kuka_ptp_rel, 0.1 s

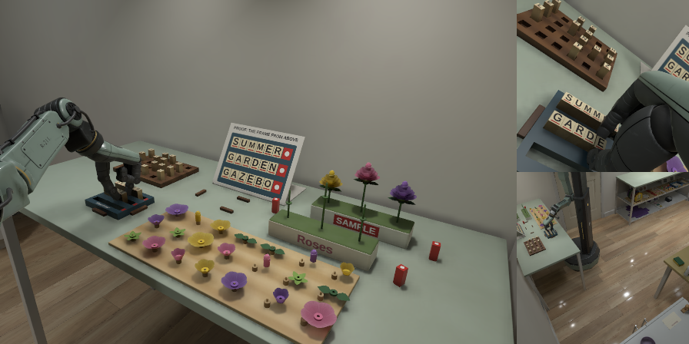R joints -83 -20 122 -26 -73 44, 197 336 43, 2 3 -100, 77 64 3, 5, tips 20 39 148, 21 73 150, 9 54 76, -14 52 68. Torso joints 693. Camera 351 -544 445, 22 90 -38, 97 -23 3

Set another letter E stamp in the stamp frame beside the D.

PTP_REL {A1 -0.04, A2 0.08, A3 0.64, A4 0.07, A5 -0.67, A6 -0.29}
GRIP(8.6)
